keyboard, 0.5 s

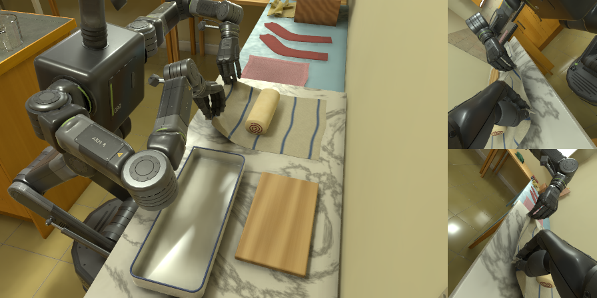R -44 611 874, 21 98 0, 33 -7 94, 0, tips 14 39 125, 21 51 126, 4 48 126, -13 47 122, -28 49 109. L 14 611 1072, 17 98 -12, 25 8 97, 0, tips 15 -40 125, 22 -51 126, 5 -49 126, -12 -47 122, -27 -49 109. Base. Camera 1528, 0 65 76, 100 0 0

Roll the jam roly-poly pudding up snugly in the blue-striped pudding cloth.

R> d28 r44 s13 e1 j3 L> d33 r50 s8 i2 e2 j2
